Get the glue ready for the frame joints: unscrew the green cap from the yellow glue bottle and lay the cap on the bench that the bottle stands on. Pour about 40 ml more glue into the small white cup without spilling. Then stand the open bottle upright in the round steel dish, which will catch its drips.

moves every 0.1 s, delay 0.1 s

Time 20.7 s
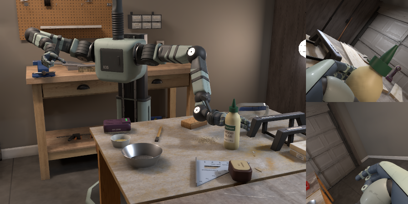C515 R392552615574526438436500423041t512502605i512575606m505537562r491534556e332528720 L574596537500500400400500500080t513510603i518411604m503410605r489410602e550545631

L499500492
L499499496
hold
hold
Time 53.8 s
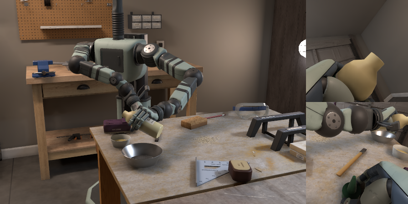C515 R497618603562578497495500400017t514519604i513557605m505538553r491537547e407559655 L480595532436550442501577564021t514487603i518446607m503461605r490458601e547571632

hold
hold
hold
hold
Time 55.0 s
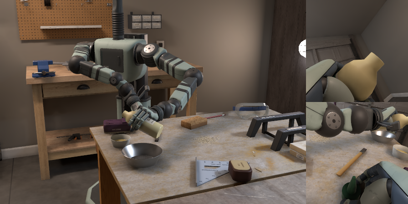C515 R497618603562578497495500400020t513516604i513559605m505538553r491537547e407559655 L480595532436550442501576564021t514487603i518446607m503461605r490458601e547571632

Rt500492500i500509499m500499504r500498503
Rt500491500i500511500m500500505r500499504
Rt499491500i500511500m500500505r500499504
Rt499495500m500500505r500499505
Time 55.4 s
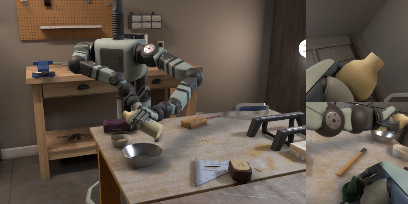C515 R497618603562578497495500400030t513510604i513567605m505537555r491535549e407559655 L480595532436550442501576564021t514487603i518446607m503461605r490458601e547571632

Ri500503500m500499504
Rm500499504r501499504
hold
hold
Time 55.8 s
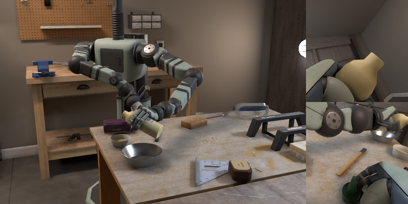C515 R497618603562578497495500400037t512505604i512573605m505537561r491534554e407559655 L480595532436550442501576564021t514487603i518446607m503461605r490458601e547571632

hold
hold
hold
R498497502
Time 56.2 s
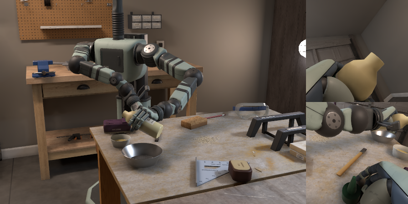C515 R497618603562578497495500400038t512505604i512573605m505537562r492534555e407559655 L480595532436550442501576564021t514487603i518446607m503461605r490458601e547571632

R496494502
R493488502
R488481502 L499499503499500498500
R484472503 L498500503499500497500
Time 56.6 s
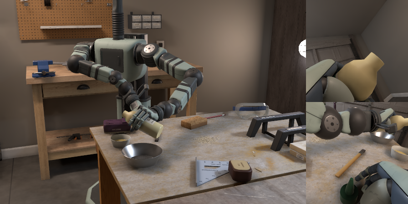C515 R496616603562578497495500400038t512505604i512573605m505537562r492534555e405557655 L480596532436550442501576564021t514487603i518446607m503461605r490458601e547571632

R480464503 L498500503499500497500
R476459504 L498501504498500496500
R470458506500501500500e472479503 L498502505498500495500
R464462508500503500500 L498503505498500495500
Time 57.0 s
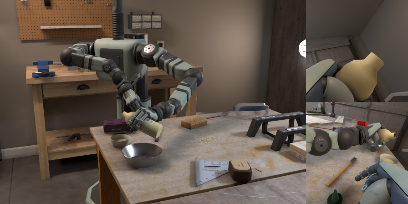C515 R488602603562578496495500400038t512505604i512573605m505537562r492534555e396548655 L480597533438552441505578563021t514487603i518446607m503461605r490458601e547571632

R458468510500504499500 L497503504498500495500
R454473512500505499500 L497504504498500494500
R449477513500506499500 L498503503498500494500
R447480514500506499500e458490520 L500502503497500495500
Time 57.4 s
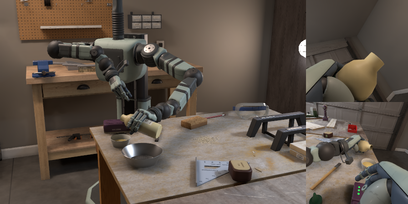C515 R470588606563578493489500401038t512505604i512573605m505537562r492534555e379540659 L479599534443555439510579561021t514487603i518446607m503461605r490458601e547571632

R447481515500506500500e459493523 L500502502497500495500
R449482515500506500500 L500503502498501495500
R456484513500505499500 L500502502499501495500
R464487511500505499500 L500502501499500496500
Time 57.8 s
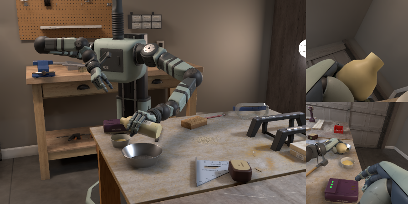C515 R447579612562577486479499402038t512505604i512573605m505537562r492534555e361536669 L479601534446556437516580558021t514487603i518446607m503461605r490458601e547571632

R474490508 L500500501499499497500e498505500
R484494505500502500500 L500499501499500498500
L501500502
hold
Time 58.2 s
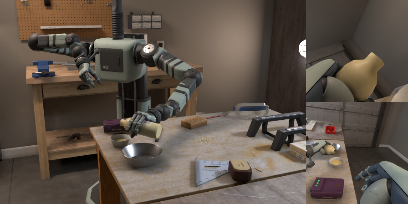C515 R435575614562576483474500403038t512505604i512573605m505537562r492534555e352533677 L479602534449558437520580557021t514487603i518446607m503461605r490458601e547572632

hold
hold
R499499502
hold
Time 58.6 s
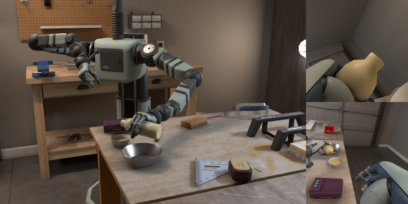C515 R435575614562576483474500403038t512505604i512573605m505537562r492534555e352533677 L479602534449558437520580557021t514487603i518446607m503461605r490458601e547572632

L499500502498500497500
L499503502497500493500
L500504501496500491500
L500502501496500490500
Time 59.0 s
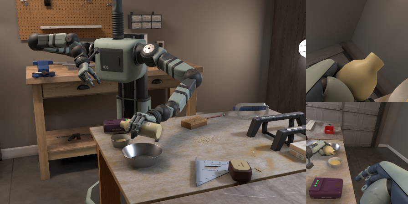C515 R435575614562576483474500403038t512505604i512573605m505537562r492534555e352533677 L479603534451559435523580555021t514487603i518446607m503461605r490458601e547573632

hold
L499498502499500497500
hold
L500498502500500500500
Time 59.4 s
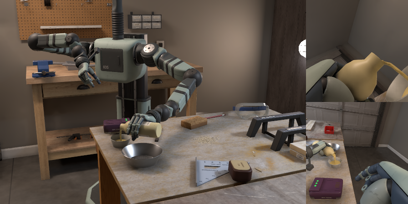C515 R435575614562576483474500403038t512505604i512573605m505537562r492534555e352533677 L479604534457560433531580552021t514487603i518446607m503461605r490458601e547572631

hold
hold
hold
hold
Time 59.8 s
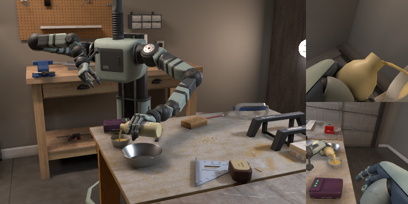C515 R435575614562576483474500403038t512505604i512573605m505537562r492534555e352533677 L479604534457560433531580552021t514487603i518446607m503461605r490458601e547572632

L499498502499500499500
L499498502499500498500
hold
hold
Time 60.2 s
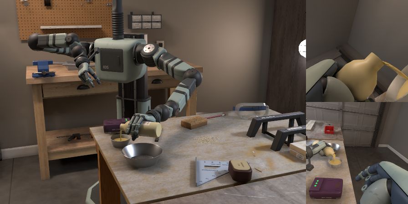C515 R435575614562576483474500403038t512505604i512573605m505537562r492534555e352533677 L479604534457560433532580551021t514487603i518446607m503461605r490458601e547572631

hold
hold
hold
hold
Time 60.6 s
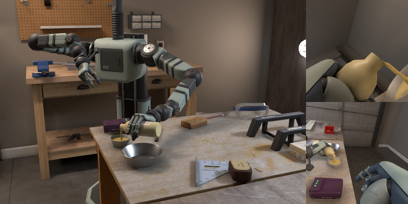C515 R435575614562576483474500403038t512505604i512573605m505537562r492534555e352533677 L479604534458560433532580551021t514487603i518446607m503461605r490458601e547572631

hold
hold
hold
hold
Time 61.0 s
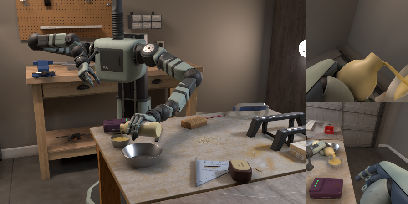C515 R435575614562576483474500403038t512505604i512573605m505537562r492534555e352533677 L479604534458560433532580551021t514487603i518446607m503461605r490458601e547572631

L500495502502500504500
L500492501505500510500
L499487501507500517500
L498483502509499522500
